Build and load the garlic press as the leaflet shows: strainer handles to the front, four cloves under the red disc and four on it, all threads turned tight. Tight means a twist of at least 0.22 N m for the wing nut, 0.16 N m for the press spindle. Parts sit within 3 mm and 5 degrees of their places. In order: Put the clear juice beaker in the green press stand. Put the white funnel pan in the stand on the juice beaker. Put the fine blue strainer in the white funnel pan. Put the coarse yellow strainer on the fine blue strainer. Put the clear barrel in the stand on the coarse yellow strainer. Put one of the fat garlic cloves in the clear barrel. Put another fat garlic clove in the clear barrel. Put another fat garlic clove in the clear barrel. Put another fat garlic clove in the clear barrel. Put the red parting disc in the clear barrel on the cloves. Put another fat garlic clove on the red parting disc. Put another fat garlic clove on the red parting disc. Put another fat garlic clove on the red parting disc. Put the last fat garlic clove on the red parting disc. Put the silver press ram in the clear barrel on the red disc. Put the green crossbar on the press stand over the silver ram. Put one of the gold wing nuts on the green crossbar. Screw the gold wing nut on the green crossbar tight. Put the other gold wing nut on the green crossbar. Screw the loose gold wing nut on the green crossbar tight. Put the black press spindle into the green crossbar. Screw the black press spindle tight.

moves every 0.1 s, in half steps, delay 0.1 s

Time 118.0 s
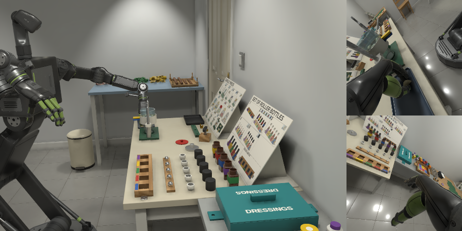C516 R399572493500600500598500482096t515488623i521606624m504606625r487607622l472604602e309556481 L454644708500600500490500600016t515468625i524437625m507438625r490460566l478461560e384572733

Lt500496500m500504500
L500500500t500495500i500505500m500505500
Lt500500499i500505500m499500500
Li500505500
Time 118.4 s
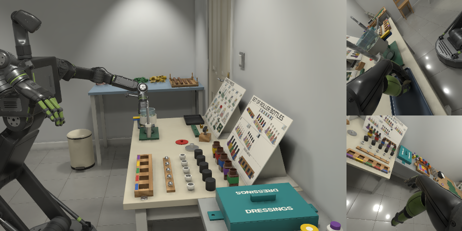C516 R399572493500600500598500482096t515488623i521606624m504606625r487607622l472604602e309556481 L453644708500600500490500600009t515465625i524442625m507441626r490460566l478461560e384572733

Lt500497499i500501500m500502499
Lt500491498i499501499m500505499r500499499l501500499
Lt501488497i499502498m500505498r500500497l501500497
L498494500
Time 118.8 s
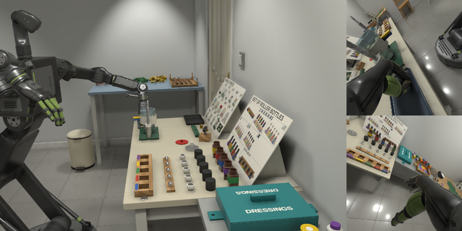C516 R399572493500600500598500482096t515488623i521606624m504606625r487607622l472604602e309556481 L454644708500600500490500600008t515465624i524443625m506442626r490460566l479461559e384572733

L498468500m500505498r500500497l501500497
L500436500i499504499m500506498r500500497l501500497
L500406500r500500497
L500388498498500500500r500500497l500500498
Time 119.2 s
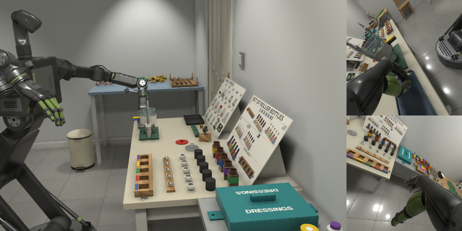C516 R399572493500600500598500482096t515488623i521606624m504606625r487607622l472604602e309556481 L453635708500600500491500600007t515464624i523443625m507441626r491460562l480461555e383569735

L500380498m499506497r500500497l500500498
L500380498t501489497m499507497
L501380496t501488496i499505498r500499498l500499498
L502382488m500507497e510474500
